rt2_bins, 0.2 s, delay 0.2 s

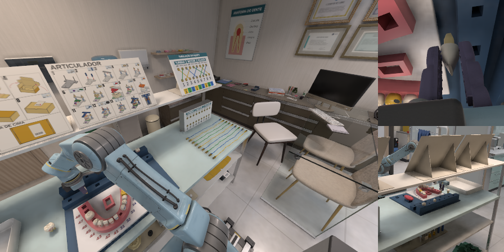R 599 270 94, 0 -1 -100, 100 7 0, 17. Base. Camera 5 124 696, 61 -57 -56, -68 -73 0

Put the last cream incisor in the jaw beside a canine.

0 96 113 130 128 127 142 255 128 128 128
